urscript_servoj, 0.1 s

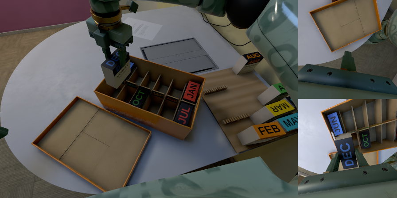R joints 108 8 -90 80 129 -106 145, 520 25 248, 5 6 -100, -62 -78 -8, 45. L joints 97 88 -82 131 140 -106 4, 339 325 224, -8 -24 -97, -95 -27 14, 0. Torso joints 274. Base. Head -11 57. Camera 162 -13 545, 53 -11 -84, -20 -98 0
servoj([1.8766, 0.1333, -1.5726, 1.3982, 2.2507, -1.8553, 2.5305]) # right
rq_move(150) # right
servoj([1.6986, 1.5286, -1.4294, 2.2859, 2.4451, -1.8491, 0.0679]) # left
rq_move(255) # left
set_torso([0.274])
set_base([0.000, 0.000, 0.0000])
set_head([-0.1994, 1.0005])

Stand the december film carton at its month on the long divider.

servoj([1.8680, 0.0320, -1.5611, 1.2936, 2.2359, -1.8523, 2.4741]) # right
rq_move(157) # right
servoj([1.6975, 1.5278, -1.4302, 2.2857, 2.4443, -1.8471, 0.0672]) # left
